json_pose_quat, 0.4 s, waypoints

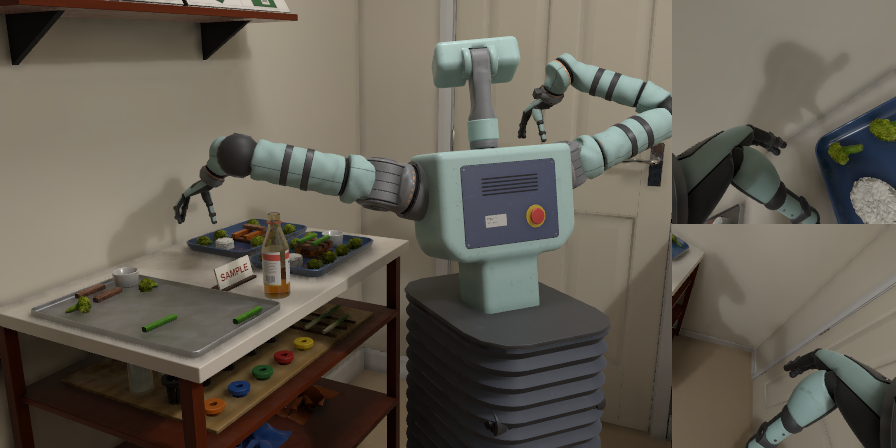R 354 -340 277, 0 0 -100, 100 0 0, 81, tips 13 -10 103, 18 89 104, 3 90 105. L 531 561 98, 0 0 -100, -52 -85 0, 78, tips 12 6 104, 20 -85 106, 5 -84 106. Base. Camera -1177 796 508, 91 -33 -25, -35 -94 -2
{"right": {"position": [0.354, -0.340, 0.277], "rotation": [0.001, -0.707, -0.707, 0.000], "gripper": 0.081, "thumb": [0.013, -0.010, 0.103], "index": [0.018, 0.089, 0.104], "middle": [0.003, 0.090, 0.105]}, "left": {"position": [0.531, 0.561, 0.098], "rotation": [0.002, -0.962, 0.272, -0.001], "gripper": 0.078, "thumb": [0.012, 0.006, 0.104], "index": [0.020, -0.085, 0.106], "middle": [0.005, -0.084, 0.106]}, "base": [0.000, 0.000, 0.000]}

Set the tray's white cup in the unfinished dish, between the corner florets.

{"left": {"position": [0.427, 0.666, 0.098], "rotation": [-0.001, -0.987, 0.161, 0.001], "middle": [0.005, -0.085, 0.106]}}
